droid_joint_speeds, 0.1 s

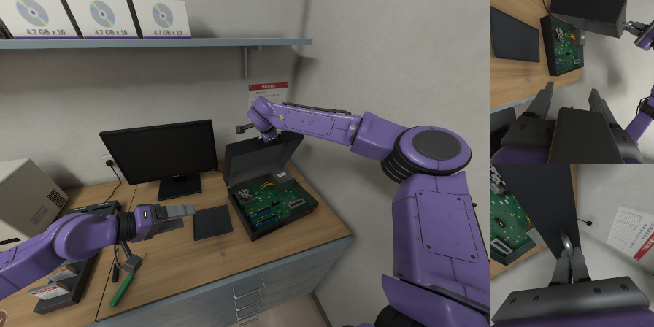R joints 127 37 61 85 48 90 -70, 674 -283 371, 61 -37 -70, 78 13 61, 10. L joints 106 70 75 131 106 31 -141, 446 62 281, 30 -82 -48, -18 -54 82, 70. Torso joints 778. Camera 132 -25 687, 76 -23 -61, -29 -96 0

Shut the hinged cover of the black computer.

[0.22, 0.51, -0.11, 0.92, -0.22, 0.37, 0.07, 0.99, 0.01, 0.00, 0.01, 0.00, 0.01, 0.01, -0.01, 0.26, -0.005]
